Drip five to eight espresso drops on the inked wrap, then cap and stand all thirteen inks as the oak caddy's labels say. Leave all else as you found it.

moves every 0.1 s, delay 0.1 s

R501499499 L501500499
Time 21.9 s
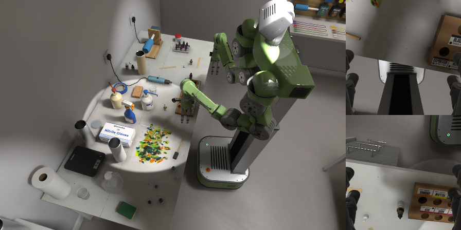C555 R591789580500600500493500400126t518426647i518574647m482574647r482426647e610743507 L529788466500600500507500600126t518574647i518426647m482426647r482574647e589742421

Re500505501 Le500499500
hold
hold
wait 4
Rt500504500i500496500m500496500r500504500 L495495499500501504500t500496500i500504500m500504500r500496500
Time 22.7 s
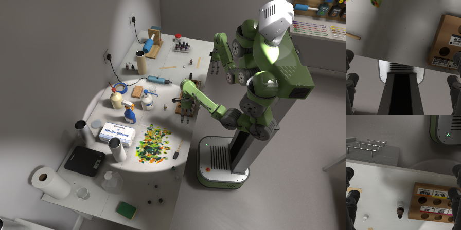C555 R591789579500600500493500400126t518426647i518574647m482574647r482426647e610745507 L529788466500600500507500600126t518574647i518426647m482426647r482574647e589741421

Rt500509500i500491500m500491500r500509500e500499500 L488490499500502508500t500490500i500510500m500510500r500490500e499506501
Rt500512500i500489500m500489500r500511500 L477482498499503514500t500488500i500512500m500512500r500488500
Rt500510500i500489500m500489500r500511500 L467475497498505519500t500490500i500511500m500511500r500489500
Rt500507500i500489500m500489500r500511500 L459469497497506524500t500493500i500511500m500511500r500489500
Rt500505500i500489500m500489500r500511500 L455468496497506526500t500495500i500511500m500511500r500489500
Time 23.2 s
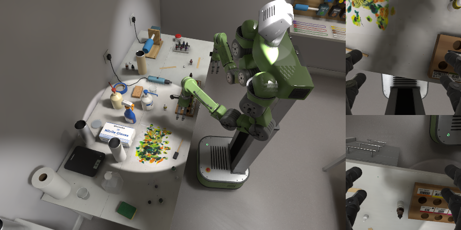C555 R591789579500600500493500400107t518438647i518562647m482562647r482438647e610744507 L519781465482598499511503599107t518562647i518439647m482439647r482561647e589743421

Rt500505500i500489500m500489500r500511500 L453466495496506528500t500495500i500511500m500511500r500489500
Rt500506500i500489500m500489500r500511500 L453466493496506528500t500494500i500511500m500511500r500489500
Rt500507500i500489500m500489500r500511500 L455466488495506528500t500493500i500511500m500511500r500489500
Rt500508500i500489500m500489500r500511500 L456467481494506528500t500492500i500511500m500511500r500489500
Rt500509500i500489500m500489500r500511500 L459467473494505529500t500491500i500512500m500512500r500488500
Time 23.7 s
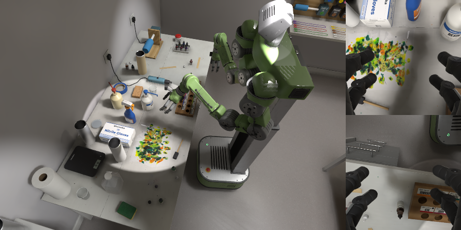C555 R591789580500600500493500400082t518448647i518545647m482545647r482455647e610744507 L494764462439579497517517597081t518552647i518455647m482455647r482545647e588746422

Rt500509500i500488500m500488500r500512500 L461466467493504529500t500491500i500512500m500512500r500488500
Rt500509500i500488500m500488500r500512500 L462466465493504528500t500491500i500505500m500505500r500495500
Rt500509500i500487500m500487500r500513500 L462467465493503528500t500491500i500505500m500505500r500495500
Rt500512500i500494500m500494500r500506500 L466471468493502525500t500489500
R500500500t500512499i500494499m500494499r500506499 L472475473494502521500t500493499i500514497m500514497r500486497
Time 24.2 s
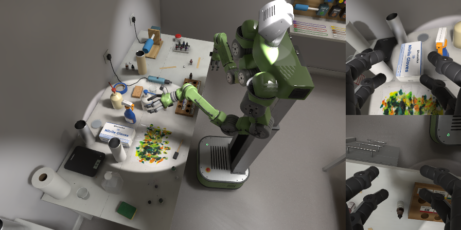C555 R591789579500600500493500400051t518461647i518528647m482528647r482472647e610744507 L471745447408540496512536592055t518538647i518468647m482468647r482533647e590753417

Rt500513500 L481483481496501515500t500498500i500501500m500501500r500499500
Rt500504499i500491498m500491498r500509498 L489490489497500509500t500496499i500504499m500504499r500496499
Rt500512496i500478493m500478493r500522493 L496496495499500504500t500498500i500495501m500495501r500505501
Rt500501500i500499500m500499500r500501500
Rt500510498i500492497m500492497r500508497
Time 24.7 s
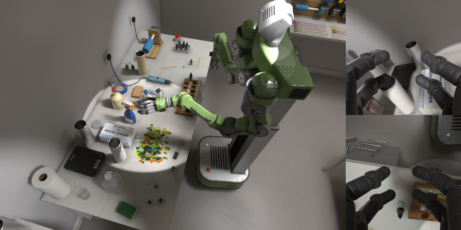C555 R591789580500600500493500400023t518477646i518516645m482516645r482484645e610744507 L461736438402518495504545589040t518530646i518474646m482474646r482526646e589756416

Rt500498502i500512504m500512504r500488504 Li500498500m500498500r500502500
Rt500498501
Ri500509503m500509503r500491503 L501499499
R501499499
R502499499i500501500m500501500r500499500
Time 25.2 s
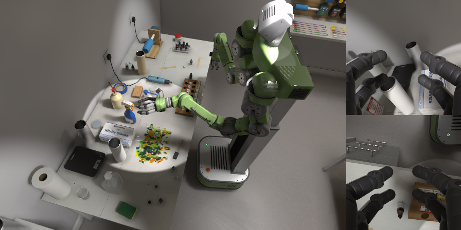C555 R591789580500600500493500400026t518479646i518521647m482521647r482479647e610744507 L462737438402518495504544590043t518530646i518470646m482470646r482530646e589756416

R502499499
hold
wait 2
L501497499500499502500
L500492497501499504500
L499487496502499506500
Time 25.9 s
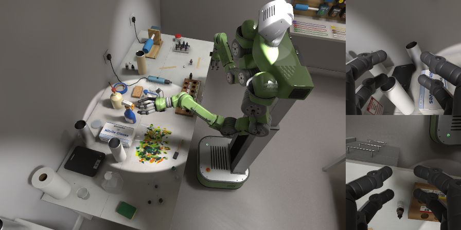C555 R591789579500600500493500400028t518478646i518522647m482522647r482478647e610744507 L462736438402517495503545589043t518530646i518470646m482470646r482530646e589756416

L499481495503498509500e501498499
L499476495503498512500e502498499
L500472496504499514500e502499499
L502468497505501516500e501501499
L504464499505502518500e501501499
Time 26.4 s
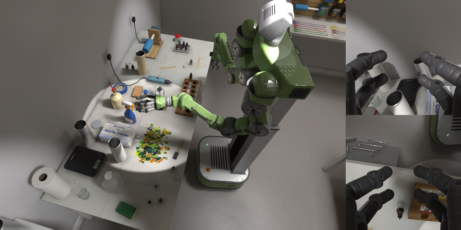C555 R591789579500600500493500400028t518478646i518522647m482522647r482478647e610744507 L461726436400500493493539592043t518530646i518470646m482470646r482530646e590755415

L506462503504504520500e501501499
L508461509504507520500e501500499
L511463515503511520500e501501499
L515466521502514518500e502502499
L517472528500518516500e502502499
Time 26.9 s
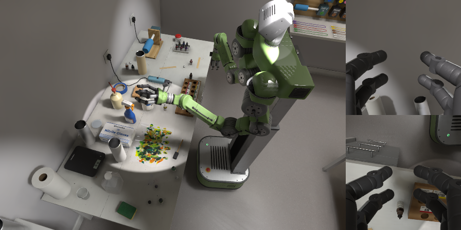C555 R591789579500600500493500400028t518478646i518522647m482522647r482478647e610744507 L464705440406467502491529595043t518530646i518470646m482470646r482530646e590755415

L518478534498521513500
L518489538496523508500
L519499540494524504500e501502499
L518512542492525498500e501502499
L516525542490525491500e499503499
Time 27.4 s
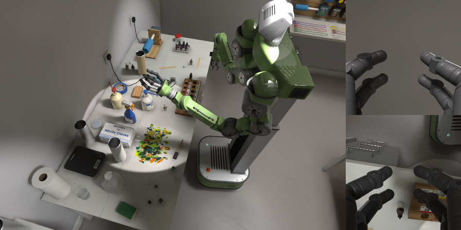C555 R591789579500600500493500400028t518478646i518522647m482522647r482478647e610744507 L473696459420451536521533592043t518530646i518470646m482470646r482530646e591756414

L515536540488524486500e500501499
L515547538486523480500e499501500
L517554535485521475500e499499500
L520561529485518471500e499498501
L523564522484515469500e499498501
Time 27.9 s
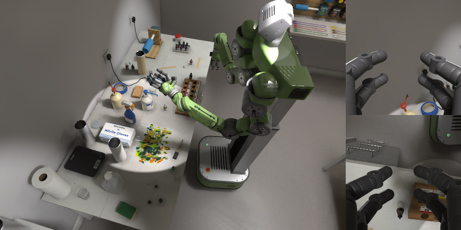C555 R591789579500600500493500400028t518478646i518522647m482522647r482478647e610744507 L481717481434484573565537567043t518530646i518470646m482470646r482530646e591756414

L524565513483510468500e498498501
L522562503482505468500e497498502
L521560493481501469500e497498502
L520555484480497471500e497498502
L519550477480494474500e498498502
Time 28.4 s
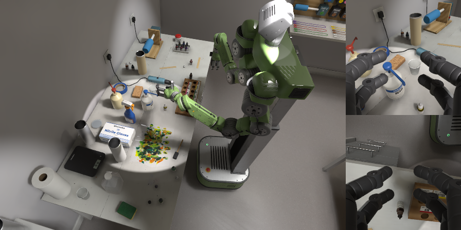C555 R591789579500600500493500400028t518478646i518522647m482522647r482478647e610744507 L493752487452539579587509548043t518530646i518470646m482470646r482530646e591756414

L516543473481491477500e498498502
L514536471482489480500e498498502
L513529471484489483500e498498502
L511524471485489486500e497499502
L509518474487490489500e498499502
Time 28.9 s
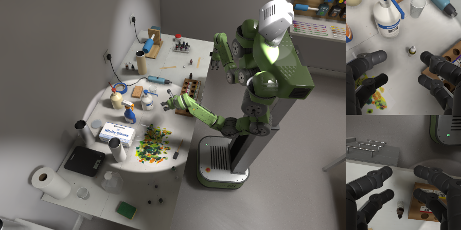C555 R591789579500600500493500400028t518478646i518522647m482522647r482478647e610744507 L502775472465578553578493562043t518530646i518470646m482470646r482530646e590755415

L508513477489491491500e498499502
L506509481491493494500e498499501
L504506486493495496500e498500501
L503503492496496497500
L502501496498498499500
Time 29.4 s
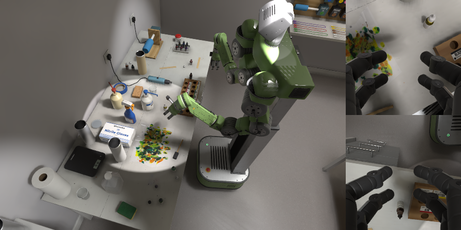C555 R591789579500600500493500400028t518478646i518522647m482522647r482478647e610744507 L505782461471590533567495574043t518530646i518470646m482470646r482530646e590755415

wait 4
L501499500
hold
hold
hold
Re500508502 L501499499e500499500
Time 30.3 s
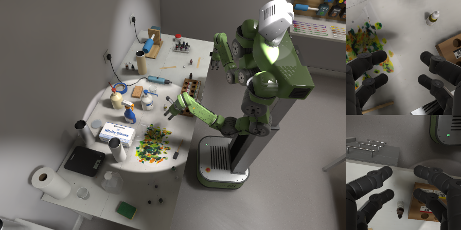C555 R591789579500600500493500400028t518478646i518522647m482522647r482478647e610744507 L505782460471591530566496575043t518530646i518470646m482470646r482530646e590755415

hold
hold
hold
hold
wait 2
R496497504 L498499497497505502500
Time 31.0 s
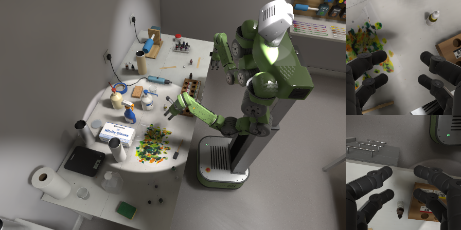C555 R591789579500600500493500400028t518478646i518522647m482522647r482478647e610746507 L505782460471591530566496575043t518530646i518470646m482470646r482530646e590755415

R489495509 L494497493493512504500
R479491517 L488495488486521507500
R470488525 L482493485481529510500
R464486531 L478491483477536510500
R463484533 L476489482474540510500
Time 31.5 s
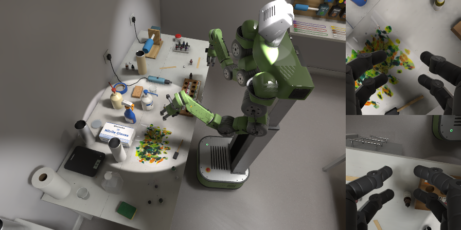C555 R581785588500600500493500400028t518478646i518522647m482522647r482478647e607744517 L499780455469593520587518546043t518530646i518470646m482470646r482530646e585754417

R470483533 L475488482473541508500
R482483532 L475488483473541506500
R504483530 L476488484472541504500
R523482529 L477488485472542502500e475497511
R537483528 L477488486472541500500
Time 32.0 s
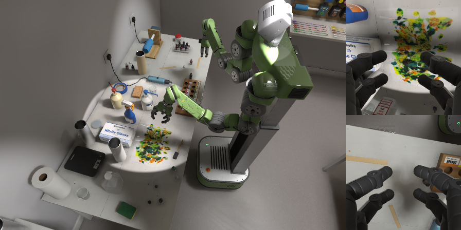C555 R573777605500600499493499400028t518478646i518522647m482522647r482478647e599738536 L485775446466594498588531463043t518530646i518470646m482470646r482530646e572752422

R543484527 L477488488472541498500
R541484524 L478490489471540495500
R535487520 L479492490471540493500
R524491513 L479493491472540491500
R514495507 L479494491472539489500
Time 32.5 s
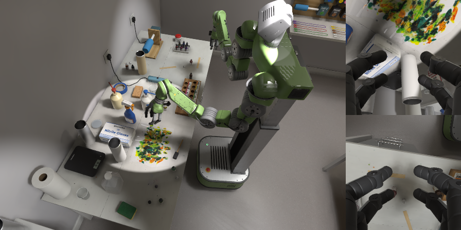C555 R592770618500600500493499400028t518478646i518522647m482522647r482478647e603731545 L473769439464590476537490407043t518530646i518470646m482470646r482530646e560749428

R506497502 L481495490471538487500
L482496489471538486500
L483496489471538483500
L484497489472536481500
L485498488472535480500
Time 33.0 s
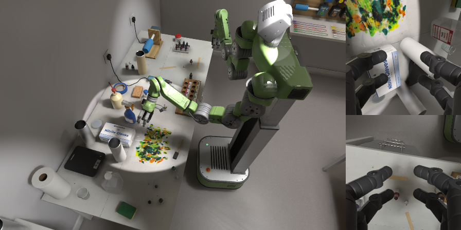C555 R594769619500600500493500400028t518478646i518522647m482522647r482478647e604730547 L463767434465582456465444425043t518530646i518470646m482470646r482530646e551745432

L486499487472534478500
L487499485471533476500
L487499484471532474500
L487499482472530472500
L488498482473529471500
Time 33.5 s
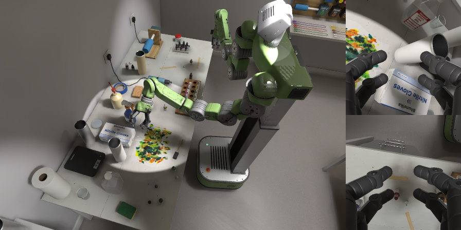C555 R594769619500600500493500400028t518478646i518522647m482522647r482478647e604730547 L455767426466570437413451493043t518530646i518470646m482470646r482530646e546742435

L489497482476525472500
L491497484479521475500
L494498488485515482500
L497499492491509489500
L499498496496504495500
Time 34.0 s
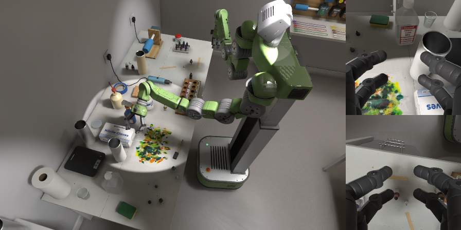C555 R594769619500600500493500400028t518478646i518522647m482522647r482478647e604730547 L450765418468558425407497537043t518530646i518470646m482470646r482530646e541738436

L501498498
hold
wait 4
L501500498
hold
hold
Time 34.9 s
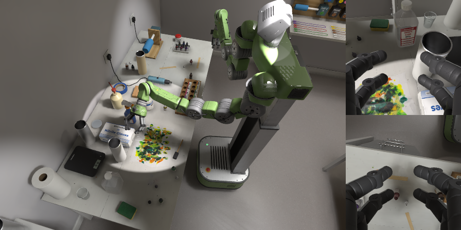C555 R594769619500600500493500400028t518478646i518522647m482522647r482478647e604730547 L449765418468558425408500539043t518530646i518470646m482470646r482530646e541738436

hold
B500499500
B499497501
B497493502
B494488503
B493484503
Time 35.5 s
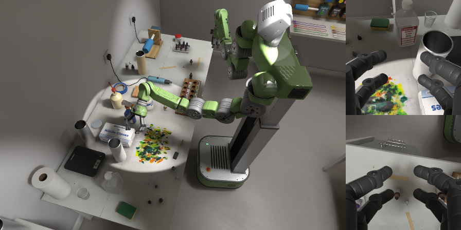C555 R594769621500600500494500400028t518478646i518522647m482522647r482478647e604730548 L450766418468558425408500539043t518530646i518470646m482470646r482530646e541738437

B491480504
B490476505
B488472506
B487469506
B486466507
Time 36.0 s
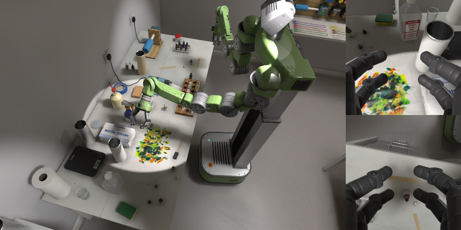C555 R597769632500600500495500400028t518478646i518522647m482522647r482478647e609730558 L457765427470558424407500537043t518530646i518470646m482470646r482530646e547738446

B484463508
B483459509
B481456510
R502500500 L502498500 B480453510
B479450511
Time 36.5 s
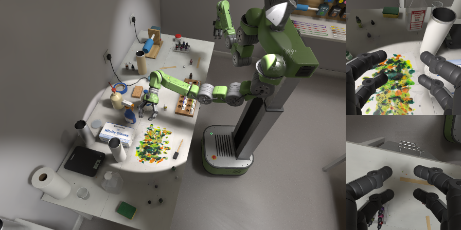C555 R602769652500600500499500400028t518478646i518522647m482522647r482478647e615730577 L468765442472558423406500534043t518530646i518470646m482470646r482530646e557738463

B478447511
B477445512
B476443512
B475441513
B474439513
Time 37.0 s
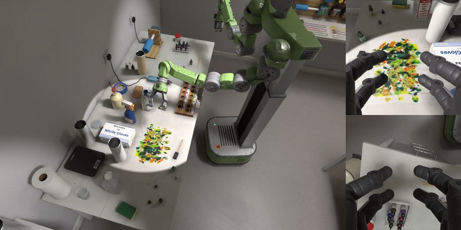C555 R607769678500600500503500400028t518478646i518522647m482522647r482478647e624730604 L483765464475558422405500530043t518530646i518470646m482470646r482530646e571738488

B474438513
B474437514
B473436514
B473435514
B473434514
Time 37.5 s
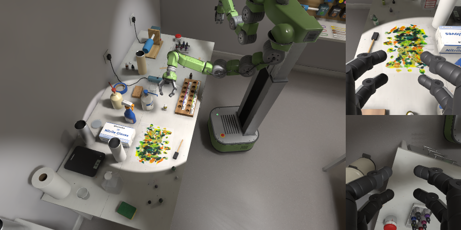C555 R612769710500600500508500400028t518478646i518522647m482522647r482478647e632730636 L499765489479558421403500526043t518530646i518470646m482470646r482530646e585738517

B473434514
B472434514
B472434514
B473435514
B473436514
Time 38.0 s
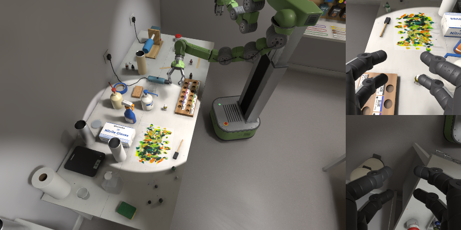C555 R616769743500600500513500401028t518478646i518522647m482522647r482478647e639730670 L514765516483558420402500521043t518530646i518470646m482470646r482530646e598738549

B473437514
B474438514
B475439513
B475441513
B476443512
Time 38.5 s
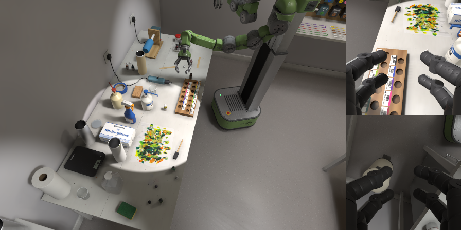C555 R617769774500600500518500402028t518478646i518522647m482522647r482478647e644730702 L526765542487558419401500516043t518530646i518470646m482470646r482530646e609738579

B477445512
B478448511
B479451511
B480453510
B482456509
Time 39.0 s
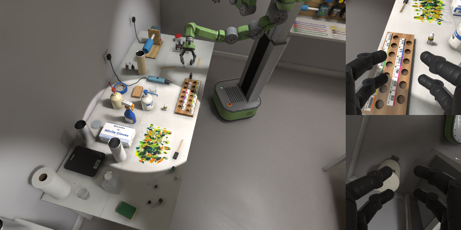C555 R617769800500600500522500402028t518478646i518522647m482522647r482478647e648730730 L536765565491558419401500512043t518530646i518470646m482470646r482530646e618738606

B483459509
B484463508
B485466507
B487470506
B489474506
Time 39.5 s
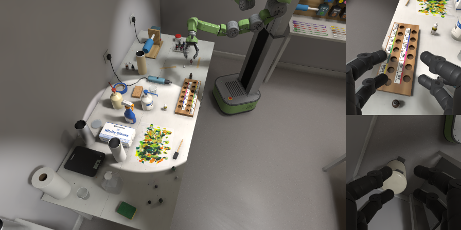C555 R617769819500600500525500403028t518478646i518522647m482522647r482478647e649730751 L543765582493558419400500509043t518530646i518470646m482470646r482530646e623738626

B490477505
B492481504
B493485504
B495489503
B497492502
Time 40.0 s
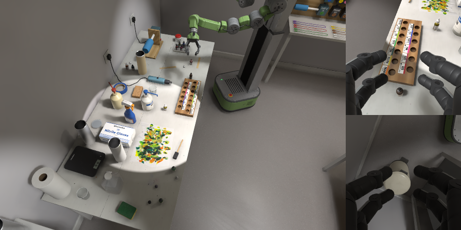C555 R616769829500600500527500404028t518478646i518522647m482522647r482478647e650730763 L546765591495558418400500507043t518530646i518470646m482470646r482530646e626738637

hold
hold
hold
hold
hold
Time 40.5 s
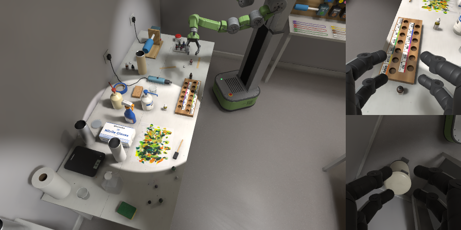C555 R616769830500600500527500404028t518478646i518522647m482522647r482478647e650730765 L546765591495558419400500507043t518530646i518470646m482470646r482530646e627738639

hold
hold
hold
hold
hold
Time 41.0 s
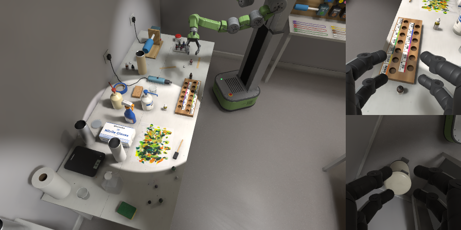C555 R616769830500600500527500404028t518478646i518522647m482522647r482478647e650730765 L546765592495558418400500507043t518530646i518470646m482470646r482530646e627738639

R501502499 L502502499
R502508500e499509501 L502508500e499508500
R502515500e499516501 L501515500e499515500
R501520499e499521500 L501521500e499520500
R500524499e499524500 L501524499e499521500
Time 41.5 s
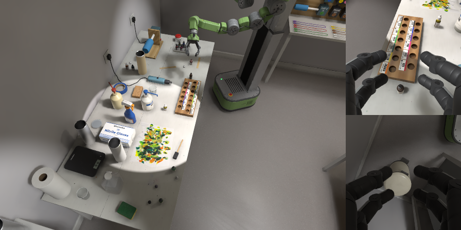C555 R616774830500600500527500404028t518478646i518522647m482522647r482478647e650733765 L546770592495558418400500507043t518530646i518470646m482470646r482530646e627741639

R501524499e499525500 L501525499e500522500
R502523499e500524500 L501523499e499522500
R502521499e500522500 L501521499e499522500
R502523499e499523501 L502522499e499522500
R501522500e499523501 L502522499e499521500
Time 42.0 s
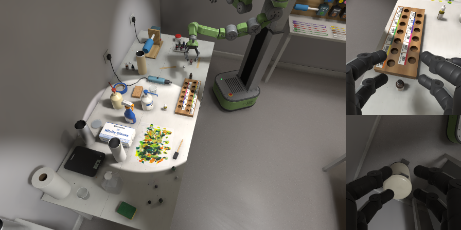C555 R616787830500600500527500404028t518478646i518522647m482522647r482478647e650746765 L546783592495558418400500507043t518530646i518470646m482470646r482530646e627753639

R501520500e499522501 L501521500e499520500
R501520499e499522500 L501521500e499521500
R501521499e499522500 L501522499e499522500
R501522499e499522500 L502522499e499522500
R501520499e499522501 L501520499e499521500
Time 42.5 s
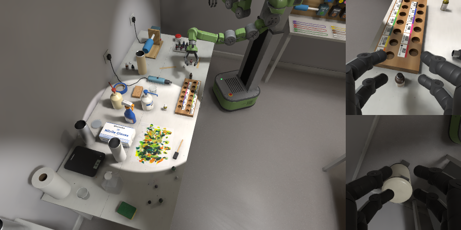C555 R616799830500600500527500404028t518478646i518522647m482522647r482478647e650758765 L546795592495558418400500507043t518530646i518470646m482470646r482530646e627765639

R501519499e499521501 L501519500e499521500
R501515500e499518501 L501515500e499520500
R501510500e499512501 L502510500e499514500
L502504499
R502500499
